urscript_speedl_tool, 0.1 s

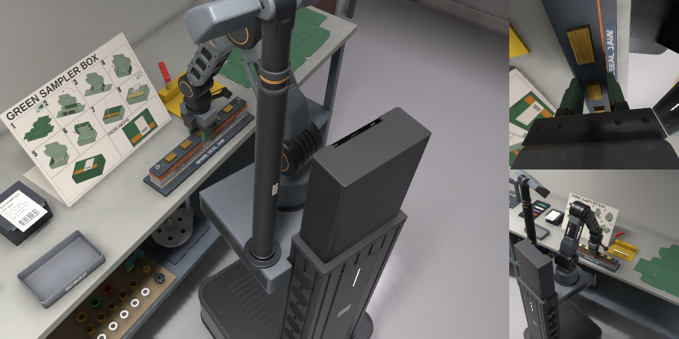R -132 1098 1033, 1 100 -1, 79 -1 -62, 38. Base. Camera 1168, 2 77 63, 100 -2 0

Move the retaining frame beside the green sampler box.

speedl(in_tool([0.000, 0.001, -0.020, 0.00, 0.00, 0.00]), a=5)
rq_move(254)
set_base([0.000, 0.000, 0.00])
